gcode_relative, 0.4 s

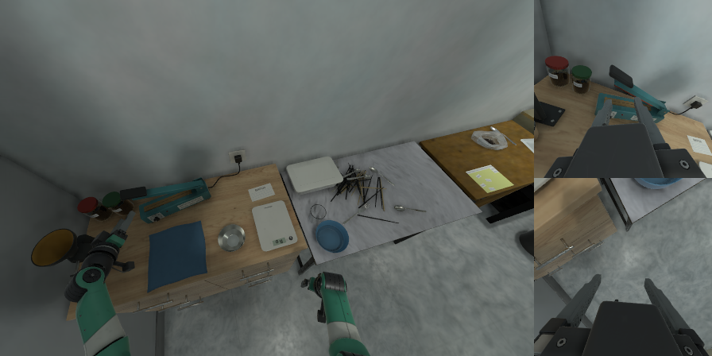R 373 -135 885, 1 0 -100, 0 -100 0, 80. L 342 576 1101, 75 49 -45, 66 -62 42, 40. Base. Camera 266 23 1748, 52 18 -84, 33 -94 0

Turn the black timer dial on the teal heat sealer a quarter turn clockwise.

T1 G91 G1 X-0.2 Y-0.6 Z-40.0
T2 G91 G1 X0.0 Y0.0 Z-40.2
